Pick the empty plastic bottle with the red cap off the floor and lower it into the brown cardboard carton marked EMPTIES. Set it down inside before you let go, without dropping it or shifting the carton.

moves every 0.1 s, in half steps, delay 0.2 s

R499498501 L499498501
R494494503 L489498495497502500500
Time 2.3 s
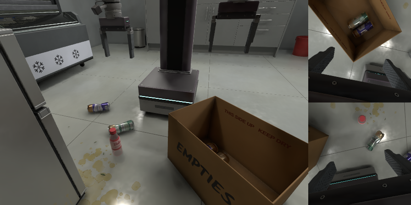C530 R454545427500600500405500531110e462426465 L561536399500600500405500531110e562416437

R485490505500502500500 L473496485494504500500
R466480509500508500500 L447496471489508500500
R447470515500512500500 L419498461484514502500
R428458523500518500500 L399498456482516505500
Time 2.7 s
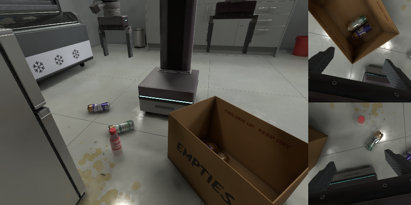C530 R451543427500600500406500533110e460424466 L555535395500600496406501534110e558417437

R416452527500522500500 L392496457482516505500
R412448534500526500500 L389494463480516506500
R412446537500528500500 L385494470482516507500
R413446541501530501500 L384492477483516509500
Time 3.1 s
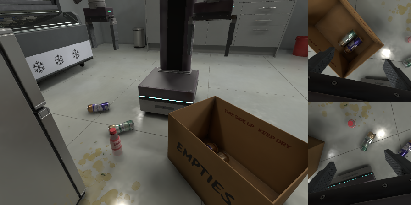C530 R434533433501600500412501547110e449416471 L533535386496599484410504544110e546420438

R415448546501530501500 L384490483483516509500
R422450547501526501500 L384490488483516509500
R432454545501522501500 L381488494485516510468
R443460542501518501500 L381488503486516512500
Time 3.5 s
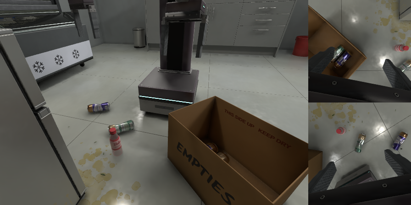C530 R415521443501600500425501566110e440408479 L505533382488595472416505555110e535423442

R455468535501512501500 L383488510486516512500
R469476526501508501500 L383484515486516514500
R481484517500506500500 L383484521488516513500
R490490510 L386482527488514513500
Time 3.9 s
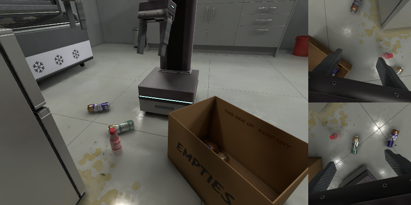C530 R406515449500600500431500572110e435403485 L481531384477591465423504563078e525426447

L388482534489514514500
L389482538490516516500
L392482543492516514500
R501498501 L394480548492514514500
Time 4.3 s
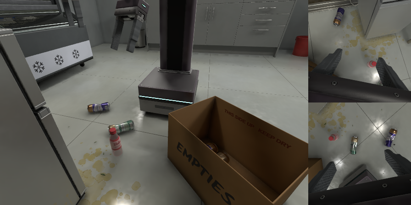C530 R405515450500600500431501573110e435403486 L457528391465585462430503571078e516429453

L399478553492514514500
L415480549493514513500
L439486538496510510500
L467492523497506506500
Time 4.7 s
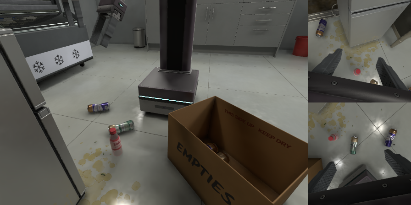C530 R405515450500600500431500573110e435403486 L439524400455581461436501577078e509432460

L487494510499502504500
L497496503
hold
hold
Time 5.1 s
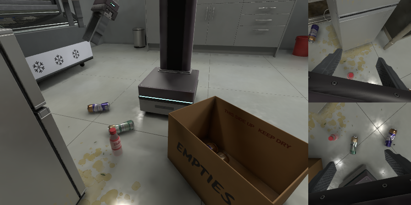C530 R405515450500600500431500573110e435403486 L434523403452579461438500578078e508433461

hold
hold
R503496500 L503496503
hold
R504496501 L504496501
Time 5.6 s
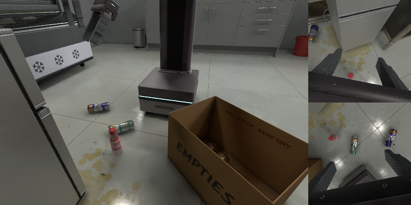C530 R405515450500600500431500573110e435403486 L434523403452579461438500578078e508433461

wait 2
L501498501
hold
R501502501 L501502501
R501508501e499512499 L501508501e500512500
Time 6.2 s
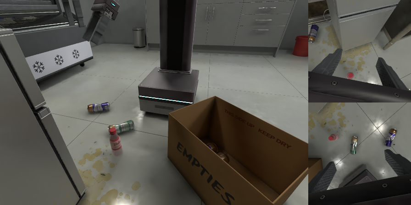C530 R405514450500600500431500573110e435402486 L434523403452579462438500578078e508432461

R500514500e500520500 L501516501e500520500
R500520500e500526500 L501522501e500526500
R501526501e500532500 L501526501e500530500
R503534503e500538500 L501532501e500538500
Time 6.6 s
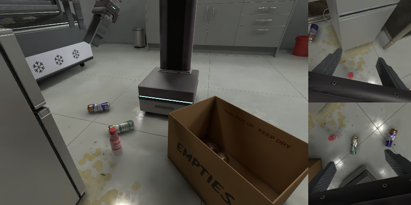C530 R405519450500600500431500573110e435406486 L434527403452579462438500578078e508436461

R501540501e501544499 L501540501e500544500
R501544501e500548497 L503546500e500550500
R501550501e498552496 L503552500e500554500
R503552500e498552496 L501550501e500554500
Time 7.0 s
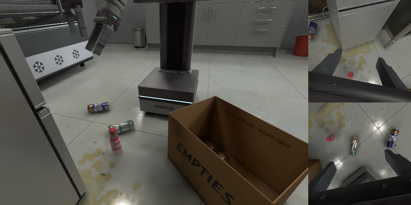C530 R405528450500600500431500573110e435414486 L434537403452579462438500578078e508445461

R501548499e498550496 L501544501e500550500
R501542501e500544497 L501540501e500546500
R501536501e500540500 L501536501e500542500
R501536501e500540500 L501536501e500542500
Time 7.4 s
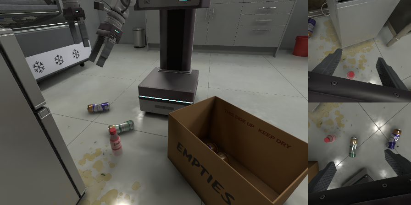C530 R405538450500600500431500573110e434425486 L434547403452579462438500578078e508455461

R501536501e500540500 L501536501e500542500
R501536501e500540500 L501536501e500542500
R501538501e501542499 L501538501e500544500
R501538501e501544499 L501538501e500544500
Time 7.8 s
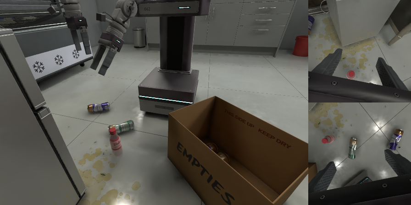C530 R405545450500600500431500573110e434433486 L434554403452579462438500578078e508463461

R500540500e501546499 L501540501e500546500
R501542499e500548497 L503542500e500548500
R503542500e500546497 L501542499e500548500
R501540501e501544499 L500540500e500546500
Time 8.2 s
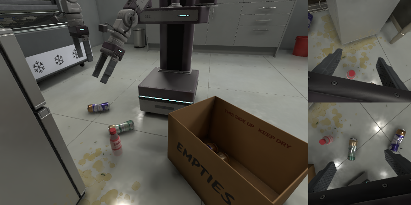C530 R405555450500600500431500573110e434442486 L434563403452579462438500578078e508472461

R501542501e500546500 L501542501e500546500
R501544501e499548499 L501546501e500548500
R501540501e500544500 L501540501e500544500
R501540501e500544500 L501540501e500544500
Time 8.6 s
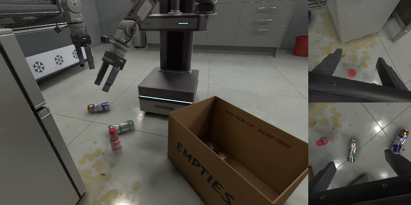C530 R405565450500600500431500573110e434451486 L434574403452579462438500578078e508482461

R501544501e500548497 L501542501e500548500
R500542500e500546497 L501542501e500546500
R500538500e501544499 L501538501e500544500
R501540501e500544500 L501540501e500546500
